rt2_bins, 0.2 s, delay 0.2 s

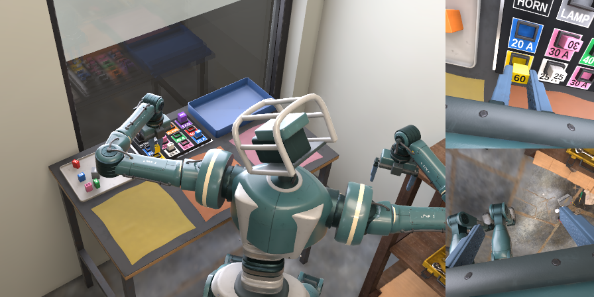R 327 -321 153, 0 0 -100, -1 -100 0, 110. L 297 518 74, 0 0 -100, 81 -59 0, 22. Base. Camera -1021 -112 1493, 69 19 -70, 30 -95 3

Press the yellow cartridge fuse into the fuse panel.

0 128 128 128 128 128 128 0 128 128 128 128 128 128 255 128 128 128
